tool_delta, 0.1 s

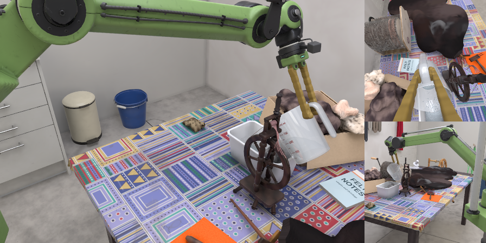R 337 434 725, 31 85 -42, -78 -2 -63, 18. Camera 1494, -1 53 84, 100 2 0

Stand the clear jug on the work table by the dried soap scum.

R500499490500486500482
